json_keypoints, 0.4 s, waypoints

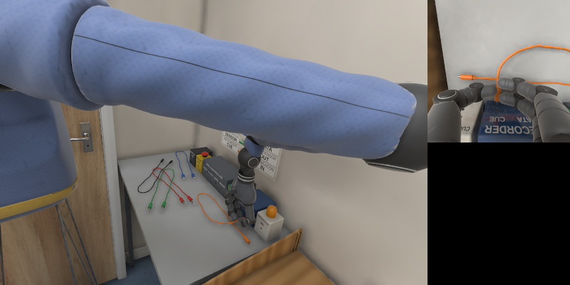R 648 -253 34, 0 0 -100, 21 98 0, 1, tips 0 -14 159, 15 7 161, -15 12 161. Base. Camera 103 -672 612, 62 69 -37, 76 -64 9
{"arm": {"points": [648.0, -253.3, 153.5, 645.7, -263.5, 33.5, 650.1, -242.7, 33.5], "thumb": [0.0, -14.5, 159.0], "index": [15.2, 6.8, 160.8], "middle": [-15.2, 11.7, 160.6]}, "base": [0.0, 0.0, 0.000]}

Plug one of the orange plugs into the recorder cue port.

{"arm": {"points": [648.0, -253.5, 153.6, 645.8, -263.1, 33.6, 649.9, -243.4, 33.6], "thumb": [0.0, 1.5, 149.0], "index": [15.2, -7.3, 151.8], "middle": [-15.2, -2.3, 152.7]}}
